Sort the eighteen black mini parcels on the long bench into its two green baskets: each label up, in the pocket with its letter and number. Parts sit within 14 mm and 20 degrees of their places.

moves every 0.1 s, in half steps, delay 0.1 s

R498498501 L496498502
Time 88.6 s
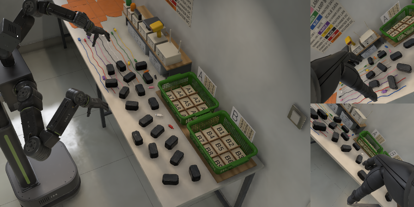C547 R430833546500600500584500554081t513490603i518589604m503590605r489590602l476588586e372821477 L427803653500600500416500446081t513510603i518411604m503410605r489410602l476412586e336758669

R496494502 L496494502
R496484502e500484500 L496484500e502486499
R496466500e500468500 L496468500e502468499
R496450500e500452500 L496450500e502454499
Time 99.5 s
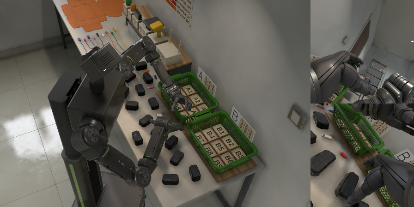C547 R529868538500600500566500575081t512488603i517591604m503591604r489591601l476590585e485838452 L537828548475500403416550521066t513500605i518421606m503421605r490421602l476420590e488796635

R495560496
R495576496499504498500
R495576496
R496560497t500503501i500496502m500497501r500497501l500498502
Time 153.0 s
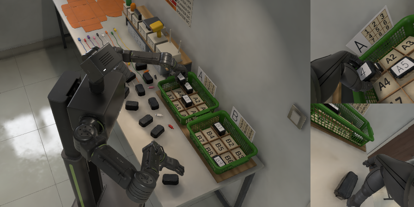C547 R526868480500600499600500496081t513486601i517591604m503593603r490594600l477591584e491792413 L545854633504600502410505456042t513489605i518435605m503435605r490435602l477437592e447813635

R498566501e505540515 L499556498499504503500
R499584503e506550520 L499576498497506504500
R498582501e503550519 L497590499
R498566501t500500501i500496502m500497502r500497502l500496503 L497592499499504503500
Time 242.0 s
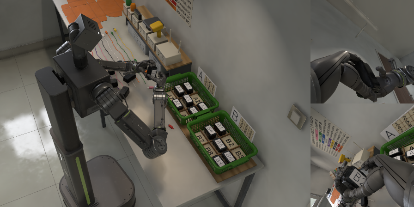C547 R504826612441500581578526557064t513501605i517578605m503578605r489578602l477576591e503834491 L498827617560503420478597486080t512511603i518418605m504418605r489418602l477424591e396840652

R489498510t500511500i500489500m500488500r500489500l500488500e495512516
Rt500511500i500489500m500488500r500489500e499504507 Lt499480504i499512501m500509500r501503500
Rt500510500i500488500m500488500r500488500l499504499 Lt499485503i499509501m500507500
Rt500501500i500499500m500500499r500495500l499504499 L501500497t499495501i500503500m500502500r500501500
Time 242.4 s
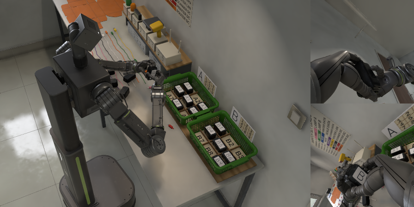C547 R502826614441500581578526557045t513509605i517567606m503567606r489567603l477566592e503836493 L498827617560503420478597487080t513511603i518418605m504418605r490419602l477424591e396840652

R498498496t500509499i500497499m500499499r500499499l500502500 L501500497t499500500i500499500m500499500r500499500
Rt501517498i500495499m500498499r501498499l500502500 L501500497t498501499i500499500m500498500r499498500l500498500
Rt501519497i500492499m501496499l500501500 Lt498502499i500498501m500498500r500497500l500497499
Rt501519497i500489499m501493499r500498500 Lt499502498i500498500m500498500r500497500l500497499
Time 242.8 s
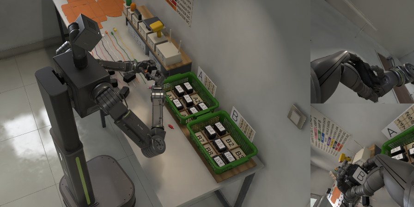C547 R502826614441500581578526557044t513511605i517567605m503568605r489567602l477571592e503836492 L498827617560503420478597487081t513512603i518416605m504416605r489418602l477423591e396840652

R499498498m500492499l500501500 Lt500506497i500494499m500493500r500494500l500494497
R507498487l500501500 L491498509t500507496i500489495m500489497r500488497l500491496
R517500476497502499500r500497499 L483500520500498500500t500504498r500490497l499487493
R539506462491504491500l500501500 L483506533504490507500t500499500i500495497l499489494
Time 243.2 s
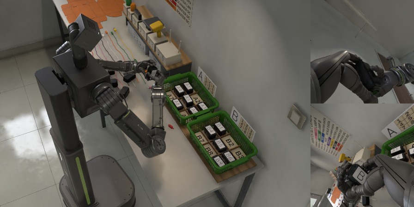C547 R503826613441500581578526557043t513511605i517567605m503567606r489567602l477572592e504834490 L498827618560503420478597487081t512518599i518407603m504408604r489408601l477417588e395840653

R561516453481506480500 L490514541507480519500t502498501
R585524443471506470500 L499524550508468529500i500501500l500497498
R603530434465508462500 L504530556512460537500t500501500i500503502m500502502r500503502l500502501
R613534427460510457500e533408454 L509536561512454541500t499497502i500504503m500504503r500504502
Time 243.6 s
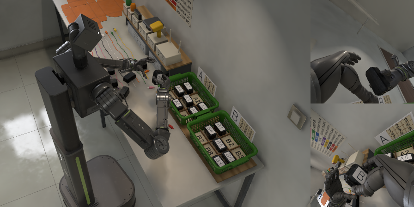C547 R515830605445517582583522551043t514511605i517567605m503567606r489567602l477573592e509822482 L497830626569514429468594487081t514516600i518405601m504405602r489405599l477408583e386837655

R620536423457512455500t499519497r501498500l500501500 L510536564516450544500t499496502m500504502
R621536420457510455500 L510538567515450546500t500497501i500503501m500502500
R620534418458510457500 L508538572516452548500t500492502i500506502m500503501
R617534418459508460500 L509538579517454552500t500499500i500501500m500501500
